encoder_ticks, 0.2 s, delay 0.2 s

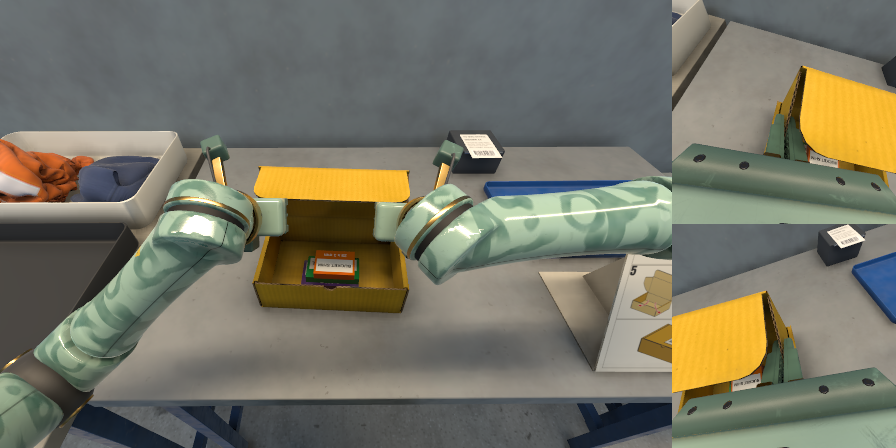R joints 89 34 -92 129 71 -119 138, 495 -111 173, 77 -5 -64, -7 -100 -1, 3. L joints 43 21 -43 128 54 -131 96, 508 120 171, 76 -1 -65, -1 -100 1, 3. Torso joints 338. Base. Head 0 46. Camera 146 0 515, 70 0 -72, 0 -100 0
3056,2432,997,3518,2852,696,3615,3,2542,2286,1557,3510,2659,561,3141,3,338,0,0,2048,2047,2569

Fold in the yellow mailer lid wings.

2940,2403,885,3555,2587,549,3785,14,2482,2404,1370,3559,2270,810,3186,3,337,0,0,2048,2047,2569
